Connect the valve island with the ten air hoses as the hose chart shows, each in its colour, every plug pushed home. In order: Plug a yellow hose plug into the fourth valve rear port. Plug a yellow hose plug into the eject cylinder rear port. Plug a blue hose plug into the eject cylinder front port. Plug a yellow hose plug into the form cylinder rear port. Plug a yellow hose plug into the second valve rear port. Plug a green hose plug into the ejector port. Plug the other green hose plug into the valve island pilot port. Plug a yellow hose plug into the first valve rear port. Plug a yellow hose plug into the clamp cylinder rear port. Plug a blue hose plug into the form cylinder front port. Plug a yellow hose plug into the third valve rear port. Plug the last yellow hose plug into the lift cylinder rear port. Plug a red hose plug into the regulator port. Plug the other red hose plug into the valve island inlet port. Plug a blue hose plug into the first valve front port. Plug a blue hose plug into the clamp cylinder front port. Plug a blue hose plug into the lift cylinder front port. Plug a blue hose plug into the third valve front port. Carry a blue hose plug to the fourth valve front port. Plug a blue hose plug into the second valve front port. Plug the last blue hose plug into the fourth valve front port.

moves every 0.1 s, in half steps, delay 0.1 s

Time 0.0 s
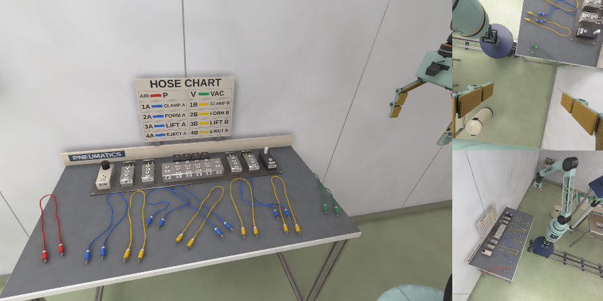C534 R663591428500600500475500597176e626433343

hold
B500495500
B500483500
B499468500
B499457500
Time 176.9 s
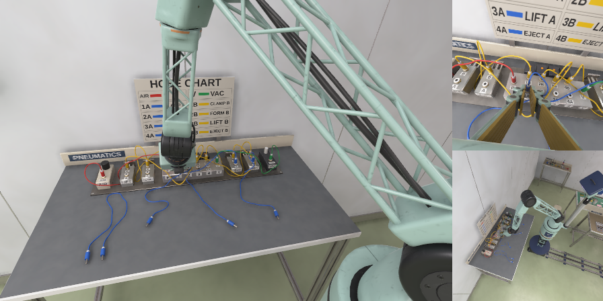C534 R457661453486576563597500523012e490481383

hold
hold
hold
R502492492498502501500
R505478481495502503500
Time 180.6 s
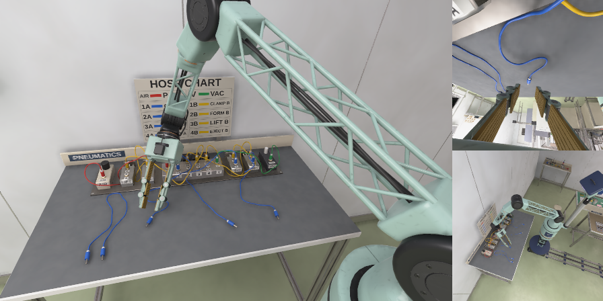C534 R441664404486565425598500481045e496513416

R499516487500500500478
R498530475
R497536477498502500500
R499530487
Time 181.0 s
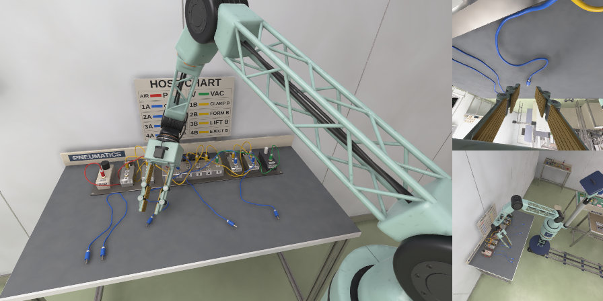C534 R441668401486564425598500482041e495515415

R499522496
R499514498
hold
hold
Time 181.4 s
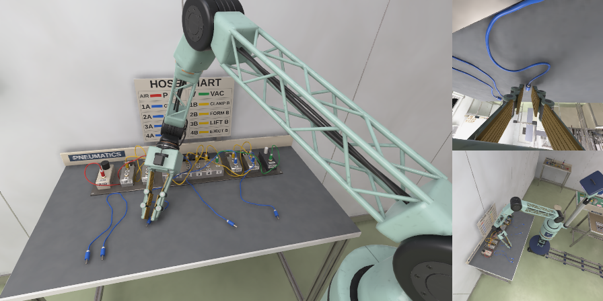C534 R441673399485564424598499481023e493519416

R500500500502500500476
hold
hold
hold
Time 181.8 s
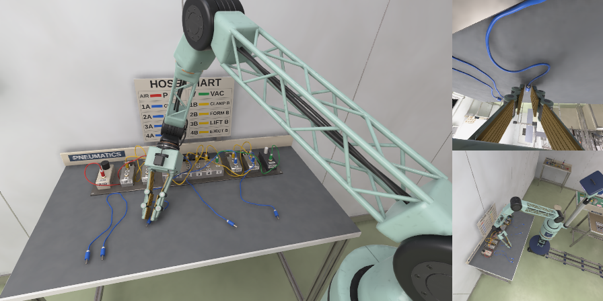C534 R441673400485564425598500481014e493518416

hold
hold
R500486500505502503500
R500470500513502507500
R500456502524504510500
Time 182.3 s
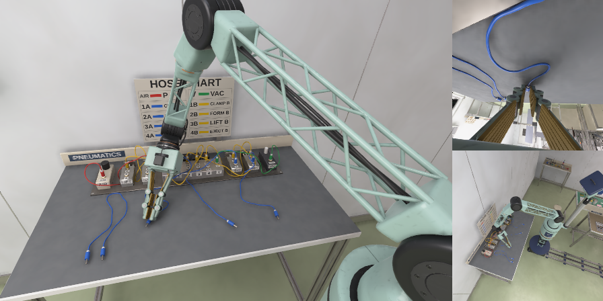C534 R441672400484565426598501480012e494517416

R497448505530504511500
R498444508535502510500
R497446514537502509500
R494448517537500509500
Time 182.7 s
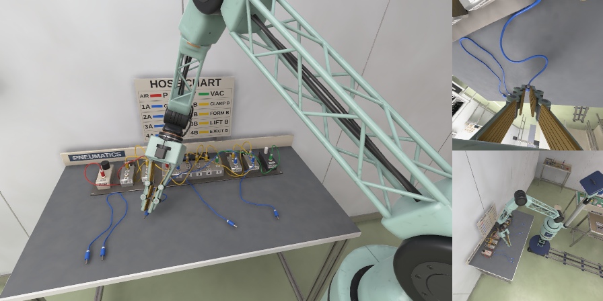C534 R440662401475577441597515479012e500495406

R493450521535500508500
R492454527536500506500
R491458531537500507500
R488462534538498505500
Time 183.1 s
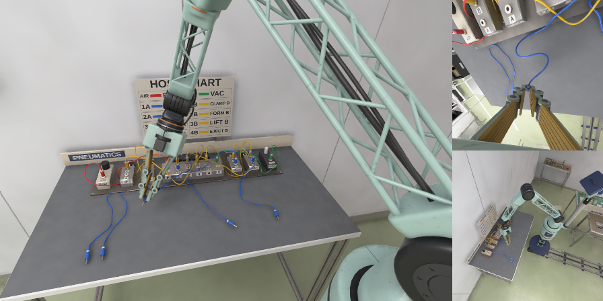C534 R439651405468587463595527483012e506475393

R486464540538500503500
R486470544538500503500
R485474546539498501500
R482478549539498499500
